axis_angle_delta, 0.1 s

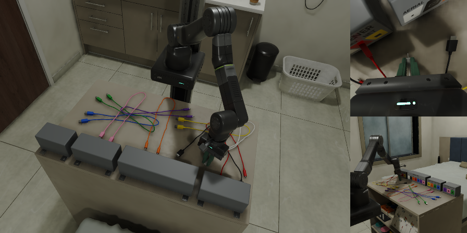R 642 308 865, 16 -7 -99, -36 -93 0, 10. Base. Camera 1232 287 1739, -66 -15 -74, -30 95 7

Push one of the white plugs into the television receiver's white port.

position: 0.0 0.0 1.3; rotation: 0.19 -0.32 0.93 1.1; gripper: 0.0
base: 0.0 0.0 0.0
